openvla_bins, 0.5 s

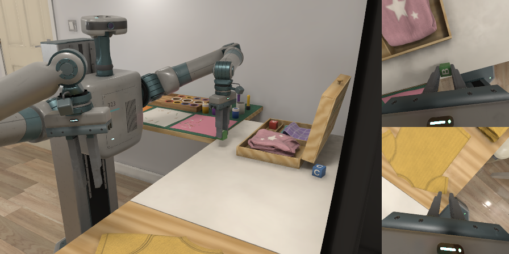R -227 123 756, 8 95 30, -100 7 5, 24. L 129 25 1374, 1 94 33, -63 26 -73, 33. Base. Camera 549, -1 -94 -33

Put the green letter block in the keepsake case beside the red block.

128 128 128 128 128 128 48 179 96 154 129 121 124 0 128 128 128
